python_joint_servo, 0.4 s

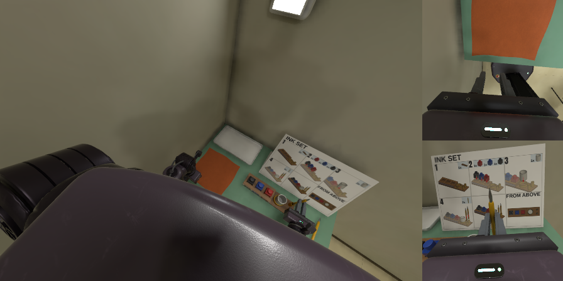R joints -32 0 11 84 -1 25 5, 389 -331 134, 96 -17 -23, -17 -99 0, 10. L joints -34 1 -2 115 -3 -81 -6, 269 214 141, 0 0 -100, -20 -98 0, 32. Torso joints 944. Base. Camera 113 28 880, 47 22 -85, 42 -91 0
right.servo_j([-0.565, 0.000, 0.191, 1.459, -0.013, 0.439, 0.093])
right.gripper.move(0.010)
left.servo_j([-0.601, 0.024, -0.029, 2.015, -0.053, -1.414, -0.108])
left.gripper.move(0.032)
torso.move(0.944)
base.move(0.000, 0.000, 0.000)

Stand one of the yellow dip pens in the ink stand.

right.servo_j([-0.548, -0.005, 0.193, 1.423, -0.010, 0.468, 0.097])
right.gripper.move(0.000)
